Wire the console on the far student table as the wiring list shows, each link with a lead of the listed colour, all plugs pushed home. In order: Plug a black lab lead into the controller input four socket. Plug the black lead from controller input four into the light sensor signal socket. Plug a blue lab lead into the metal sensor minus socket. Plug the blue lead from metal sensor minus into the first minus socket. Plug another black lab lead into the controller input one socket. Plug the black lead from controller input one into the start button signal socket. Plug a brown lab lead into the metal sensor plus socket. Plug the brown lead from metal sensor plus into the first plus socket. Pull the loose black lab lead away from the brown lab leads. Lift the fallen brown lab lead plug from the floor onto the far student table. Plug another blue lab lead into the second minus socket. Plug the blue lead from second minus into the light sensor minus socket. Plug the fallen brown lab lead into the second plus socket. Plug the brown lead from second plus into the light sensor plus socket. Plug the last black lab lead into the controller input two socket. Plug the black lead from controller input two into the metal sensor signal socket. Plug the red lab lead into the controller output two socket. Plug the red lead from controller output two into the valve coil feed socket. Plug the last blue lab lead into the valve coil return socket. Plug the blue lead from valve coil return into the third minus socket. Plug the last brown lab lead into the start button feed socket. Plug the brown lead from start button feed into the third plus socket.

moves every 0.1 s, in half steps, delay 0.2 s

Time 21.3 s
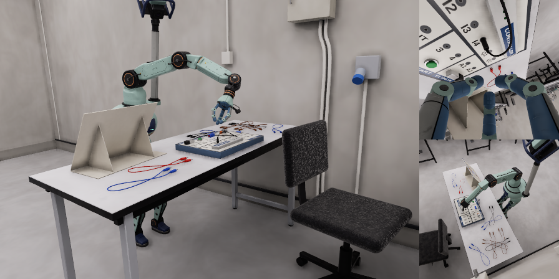C514 R510572639461576447506445417020t500482647i515509646m485509646e461493706

R464490538513454536500
R464494538514454537500
R465496540514454537500
R463498540514456537500
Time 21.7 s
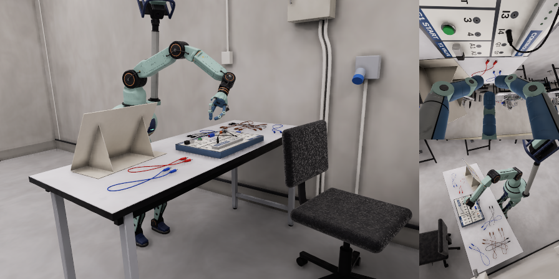C514 R502567648463571440553463424020t500482647i515509646m485509646e457478711

R463500540517456536500
R463500540517454536500
R463500540514454537500
R462500541514454537500
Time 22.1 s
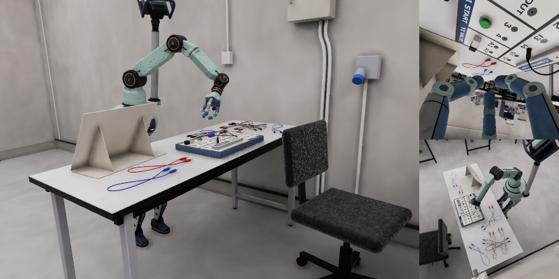C514 R494566656466568435583489445020t500482647i515509646m485509646e454468716

R463500540515454535500
R463500540515454535500
R462500539515454535500
R462500539515454535500
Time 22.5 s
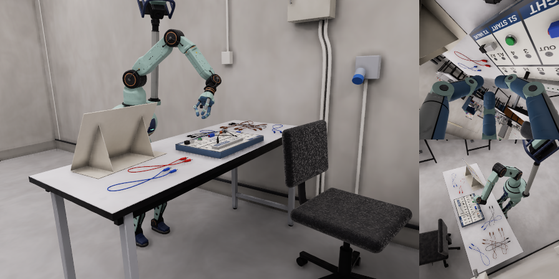C514 R487566665472567431596518478020t500482647i515509646m485509646e449460721

R463502540514452534500
R463506540513452536500
R463510537514454537500
R464516535514454537500
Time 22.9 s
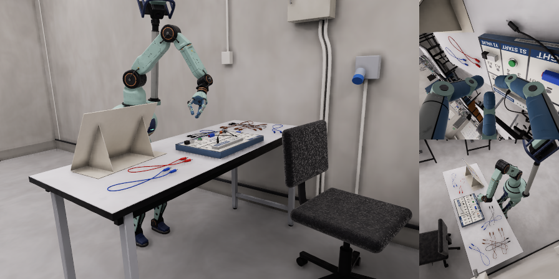C514 R479567673480567429589543516020t500482647i515509646m485509646e444453725

R466526530514456537500
R472536524514456539500
R479548514514456537500
R484556505516456538500
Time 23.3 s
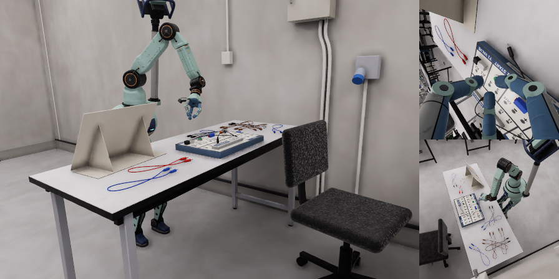C514 R471571680485570430562562548020t500482647i515509646m485509646e442450728

R492560498514456537500
R495564493514460534500
R498564490509476521500
R498558490
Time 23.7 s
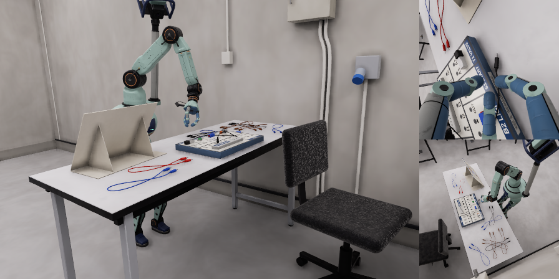C514 R469584681487573433523568570020t500482647i515509646m485509646e447455726

R497536496
R498512499
hold
hold
